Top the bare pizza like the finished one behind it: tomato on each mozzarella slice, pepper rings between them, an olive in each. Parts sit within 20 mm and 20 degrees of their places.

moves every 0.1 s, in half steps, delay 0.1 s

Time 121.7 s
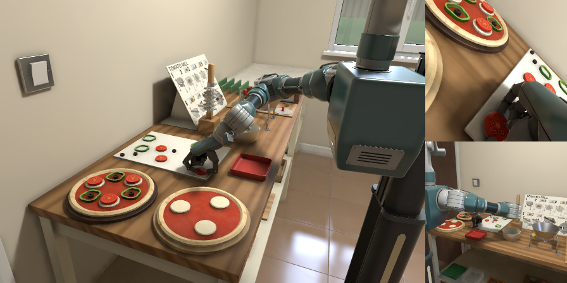C525 R496625457500600500401500515021t517521606i517571607m507543569r490540561l479539555e557570528

R503476495
R505466489500496500500m500500497r500501497l500500498
R510454470500490500500
R516450444500486500500
R525458420500480498500m500501498r500501499l500501499
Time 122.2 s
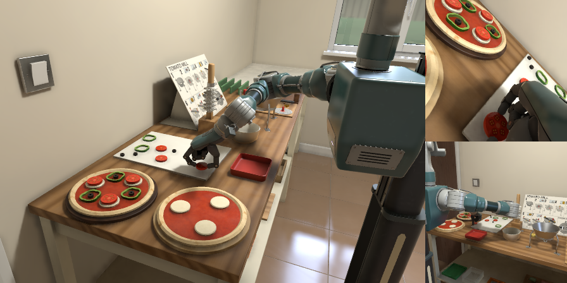C525 R497618454500600500401500512020t517522606i517571608m507543565r490541557l479539553e555567528

R529468402500474498500
R532480393500472500500
R535490389500470500500m500501500r499501499l500501499
R534504391500472500500
R533512397500474500500
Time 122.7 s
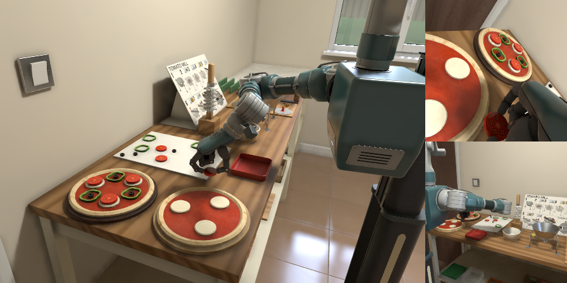C525 R504611430500600500401500490021t517522606i517571608m507544563r490542556l478540552e539567515

R528524416500480500500
R519532441500486500500
R510534468
R505530487
R503522497
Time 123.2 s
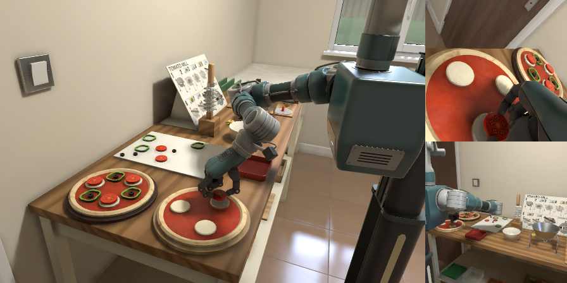C525 R510617412500600500403500474021t517522606i517571608m507545563r490542556l478541551e530573501

R500514500
R500506498
hold
hold
hold
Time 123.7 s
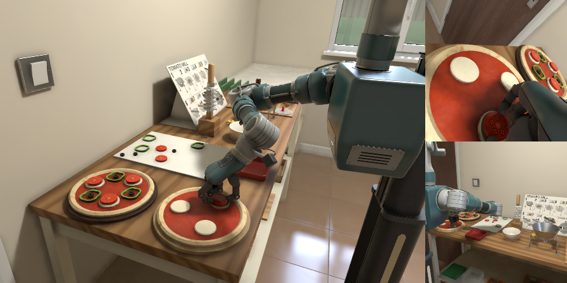C525 R510620412500600500403500474021t517522606i517571608m507545563r490542556l478541551e531575501

Rt499502499i500497499
R500496498t500499500i500499500
R501492498i500501500
R501488498t500498500i500502500
R502480499t500498500i500503500
R500470500t499497500i500503500
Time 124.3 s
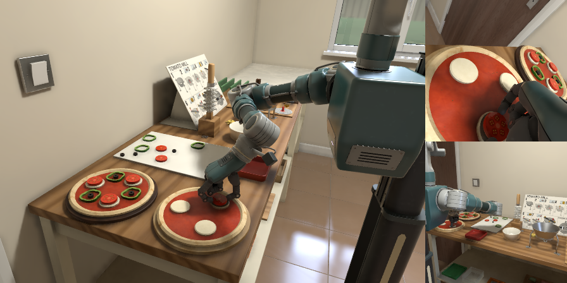C525 R510619412500600500403500474023t517521607i517572608m507545563r490542556l478541551e531574501

R488462513500502500500t498492505i498508504m500499504r500500503l500500502e502482515
R473462532500506500500t498492506i498509506m500500506r500499503l500499503
R456468559500510500500t499494505m500500506r500498507l501498506
R443476576500514500500i500503502m500500506
R437484585500518500500m500499505l500500503
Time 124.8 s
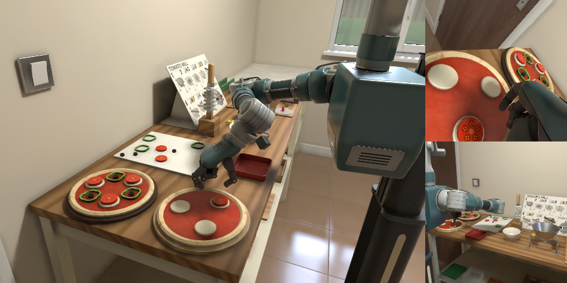C525 R504611418500600500402500478036t515512612i515582613m507545568r490541559l478540554e533569507

R435490584502520501500m500499504r500500502l500500502
R433494584502520500500r500500502
R432498586500520500500
R432500586500522502500m500500501r500500502l501500501
R434502586499522502500l501500501
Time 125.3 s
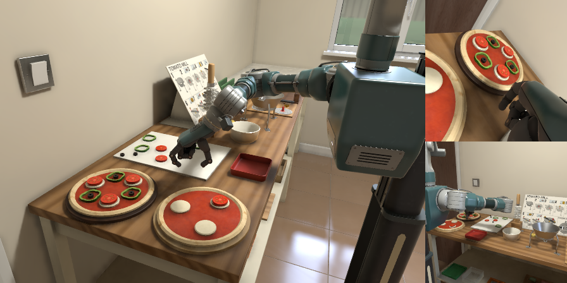C525 R487609441501600500400501495036t515512612i515583614m507544574r490540564l478539558e543563520

R435508584502522501500
R434512586502520501500
R437518583500520500500
R441522578499518502500
R451526562499514502500
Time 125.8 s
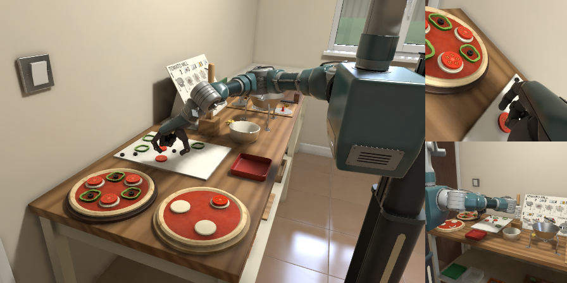C525 R470611464501600500401501514036t515512612i515583614m507544574r490540566l479539559e548562524

R463528546502508501500
R478528527502506501500
R491526512
R497520503
R500512500
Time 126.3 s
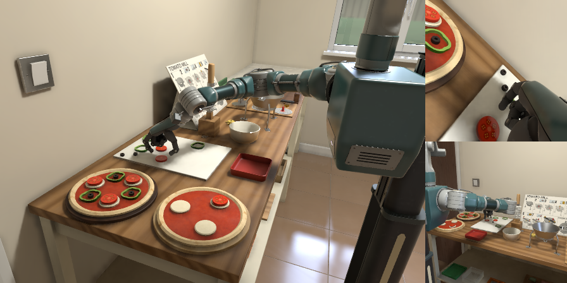C525 R461619475500600500402500522036t515512612i515583614m507544574r490540566l479539559e548564524

R501504498500502500500
R503500497
hold
hold
R501512498t500503496i500497496
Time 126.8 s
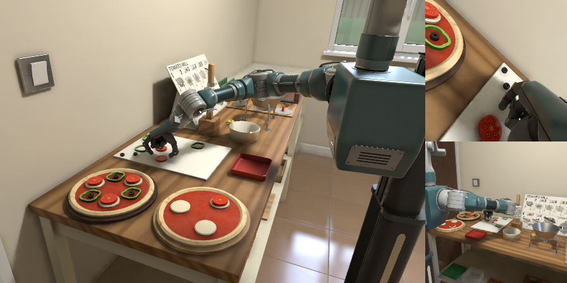C525 R461620475500600500403500522036t515512612i515583614m507544574r490540566l479539559e548565524

R500524500t501505494i501495494
R500524500i501495495
R501514498t501503497i501496497
R501506496t501505499i501496499
R502504499t501505500i501495500
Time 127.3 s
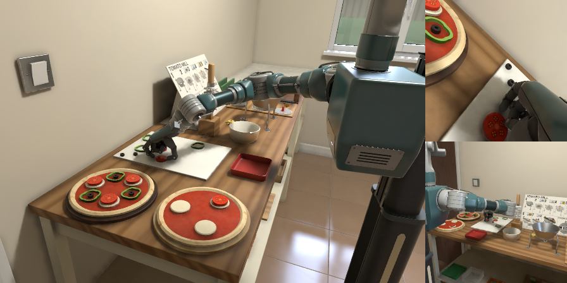C525 R460625476500600500403500522028t516517607i516576608m507544574r490540566l479539559e548567523

Ri500495500
Rt500503500i500495500
Rt500499500i500499500
Rt500502499i501497499m500500497r500500498l500500498
Rt500503499r500500497
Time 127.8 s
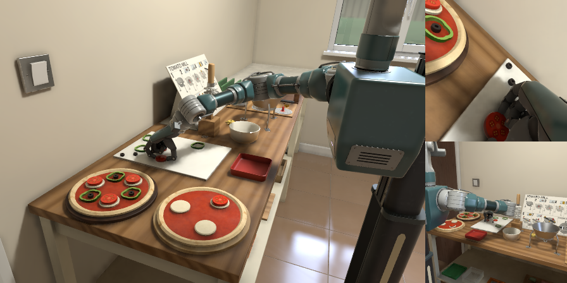C525 R460625476500600500403500522023t517520607i517572608m507544574r490540566l479539559e549567523

Rt500504499i501496499m500500497l501500497
Rt500505499i500495499m500500497r500500497
Rt500505499m500500497r500500497l501501497
R501494496m500500497
R501486496t500503499i500497499m500500497r500500497l500500498
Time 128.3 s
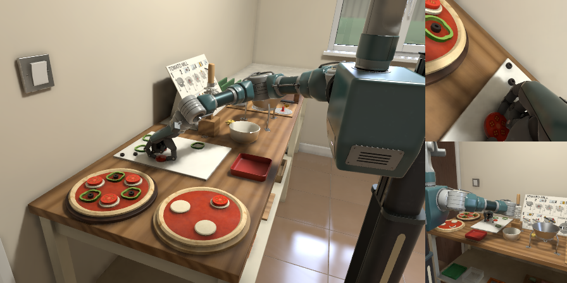C525 R460625476500600500403500523021t517521606i517571608m507544569r490540561l479540555e549567523

R502474492500498500500t500502499r500501498l500501498
R506464485500496500500l500501499
R513458464499492502500r500501500
R522458440502488501500
R531462413502484501500m500500501r500501501l500499501
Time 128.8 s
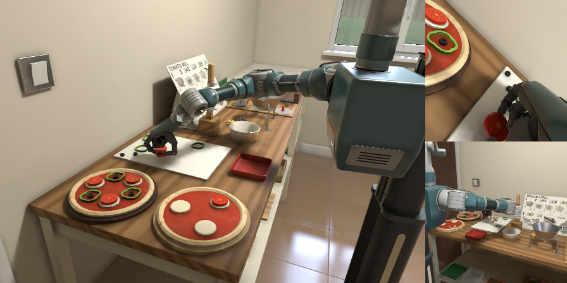C525 R462618471500600500402500519021t517522606i517571608m507544567r490541559l479541553e548565524

R535468397500482500500
R536480392500478500500
R536486392500476500500
R539490390500476500500
R539494390501476498500
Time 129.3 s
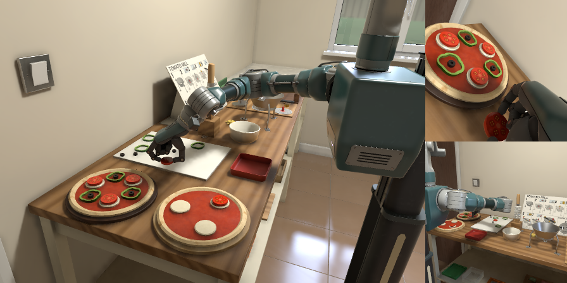C525 R471611445499600500400499500021t517522606i517571608m507544568r490542560l478540554e540564517

R539498390501476498500
R539504390500478500500
R539510390498480499500
R535514395498480499500
R529520412500484500500
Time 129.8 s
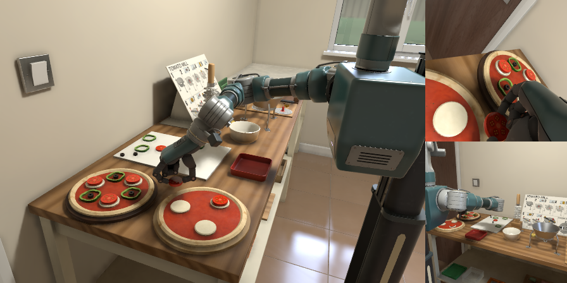C525 R480612417500600500402500481021t517522606i517571608m507544568r490542560l478540554e529566504

R523528434500490500500
R513532464500494500500
R505530487
R502522499
R502514499
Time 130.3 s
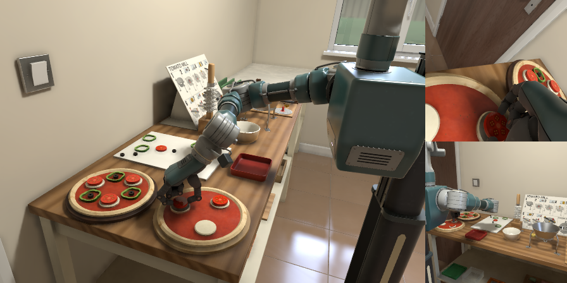C525 R484619406500600500404500473021t517522606i517571608m507544568r490542560l478540554e525570494

hold
R500502498
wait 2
Rt500501500i501498499
R502496499i500499500e502506499
R502492499t500499500i500501500
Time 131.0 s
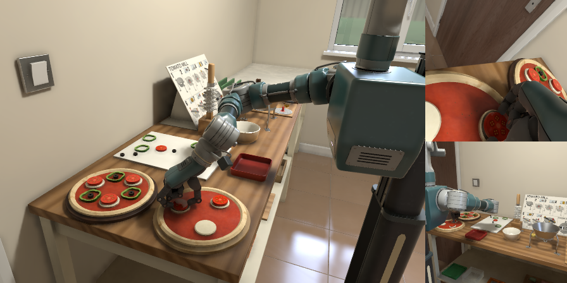C525 R484620406500600500404500474021t517522606i517571608m507544568r490542560l478540554e525571494

R501488496t500498500
R501478496t500497500i500502500
R500470500t499496500i499504500m500500501r500500501l500500501
R497464520500506500500t498491506i498509505m500500504r500500502l500500502
R488464545500512500500t498493505i498509506m500500505l500500503
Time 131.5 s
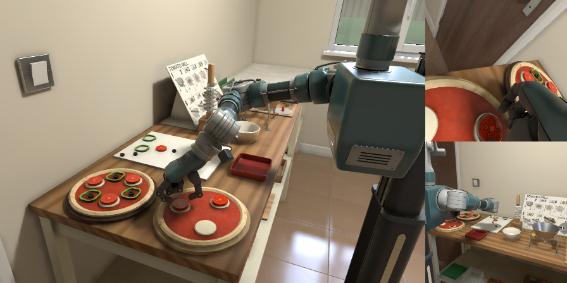C525 R484615406500600500404500474026t516518607i516575608m507544568r490542560l478540555e525570495

R479468573500520500500t499495504i499506505r500500502
R474476592500526500500t500498502m500500503r500500502
R469484604500530500500l500500502
R469490606502532501500r500500502
R469494604502534500500l501500501
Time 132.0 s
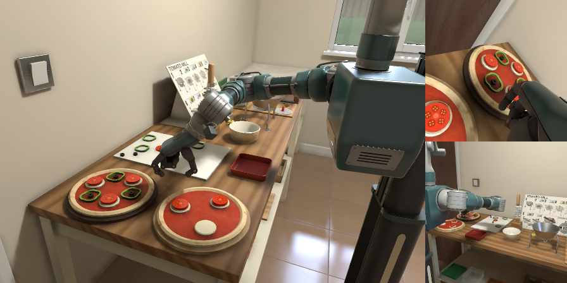C525 R478609428500600500400500495037t515511613i515582614m507543574r490542563l478540558e531565506

R469496604500536500500l501500501
R471498604500538500500r500499501
R471500604500538500500l500499501
R470504602502538501500r500499501
R469506604502538501500
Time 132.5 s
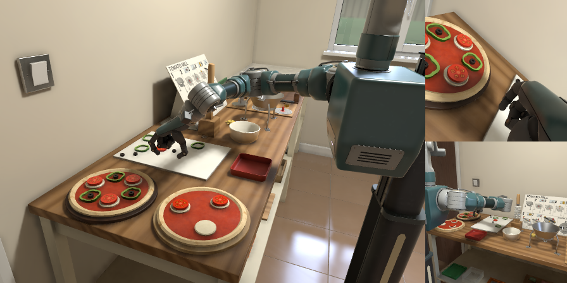C525 R469609456500600499404500527037t515511613i515582614m507543574r490541565l479539560e540563517

R471508604500536500500
R471512604500534500500
R472518600502532501500
R471522596502530501500
R476524578502524501500
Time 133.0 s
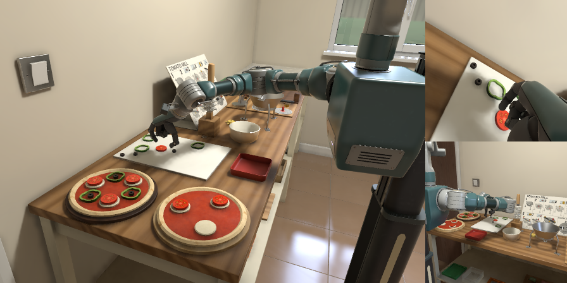C525 R461612483500600500417500556037t515511613i515582614m507543574r490540566l478539560e546562523

R483526560500516500500
R490526537500510500500
R497526520501508502500
R501520504
R501512498
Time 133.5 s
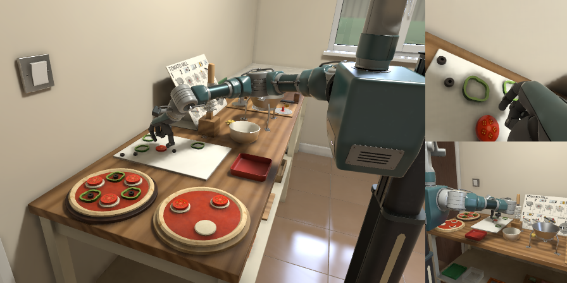C525 R458619495500600500424500565037t515511613i515582614m507543574r490540566l478539560e548564523

hold
hold
hold
R501512498t501505494i501495494
R501522498
R501522498
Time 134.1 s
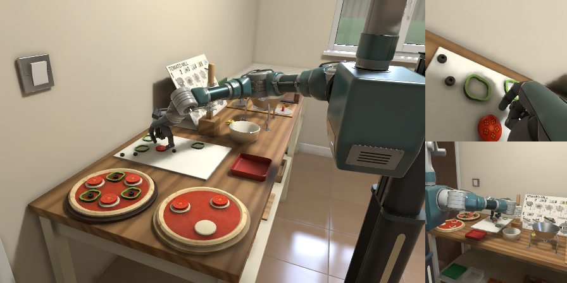C525 R457621495500600500424499565035t515512612i515581613m507543574r490540566l478539560e547565523

R501512498500500500500t500503498i500497498
R501506498t500505499i500497499
R502504499i501495500
Rt501505500i501495500
Ri501495500
